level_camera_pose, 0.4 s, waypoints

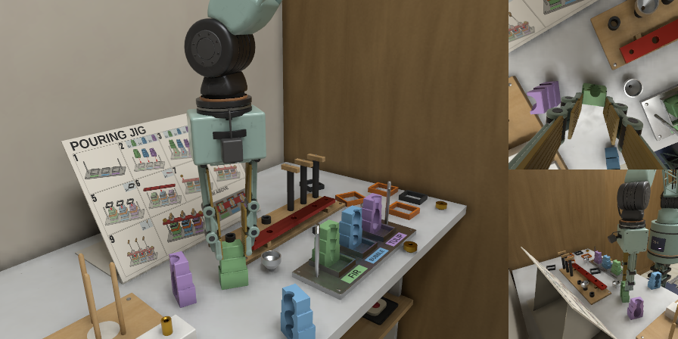R -53 361 650, 0 100 0, 97 0 23, 39. Camera 456, -1 32 95, 100 3 0
R487590413500600500597500523039

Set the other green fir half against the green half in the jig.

R487587412500600500597500523029
